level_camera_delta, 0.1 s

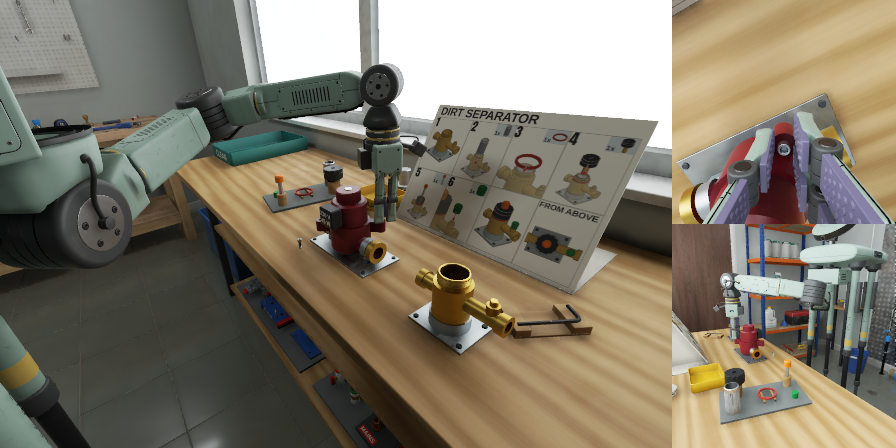R 78 295 629, 0 100 0, 15 0 -99, 14. Base. Camera 390, -3 45 89, 100 7 0

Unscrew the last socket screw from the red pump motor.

R500500497500562500500 B500500500
